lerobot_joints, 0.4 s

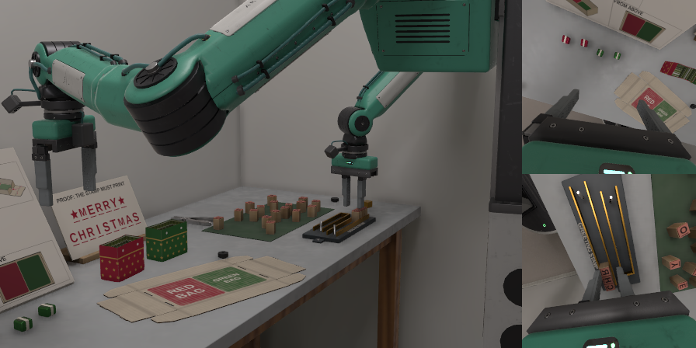R joints -3 78 -50 109 53 -47 -36, 298 -489 61, 0 -1 -100, 96 -26 0, 29. L joints 41 42 -46 94 56 -98 36, 593 303 234, 0 0 -100, 0 -100 0, 110. Torso joints 829. Base. Camera -117 1284 486, 35 -92 -19, -94 -35 -1
{"right_j1.pos": -2.8, "right_j2.pos": 78.5, "right_j3.pos": -50.1, "right_j4.pos": 108.7, "right_j5.pos": 52.8, "right_j6.pos": -47.4, "right_j7.pos": -35.8, "right_grip.pos": 26, "left_j1.pos": 41.2, "left_j2.pos": 41.8, "left_j3.pos": -45.8, "left_j4.pos": 94.2, "left_j5.pos": 56.1, "left_j6.pos": -98.0, "left_j7.pos": 36.0, "left_grip.pos": 100, "t1.pos": 829.2, "forward.pos": 0.0, "left.pos": 0.0, "turn_left.pos": 0.0}

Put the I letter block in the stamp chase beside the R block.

{"right_j1.pos": 0.2, "right_j2.pos": 75.2, "right_j3.pos": -44.5, "right_j4.pos": 101.6, "right_j5.pos": 60.3, "right_j6.pos": -52.4, "right_j7.pos": -13.3, "right_grip.pos": 28, "left_j1.pos": 41.2, "left_j2.pos": 41.8, "left_j3.pos": -45.8, "left_j4.pos": 94.2, "left_j5.pos": 56.1, "left_j6.pos": -98.0, "left_j7.pos": 36.0, "left_grip.pos": 100, "t1.pos": 829.2, "forward.pos": 0.0, "left.pos": 0.0, "turn_left.pos": 0.0}
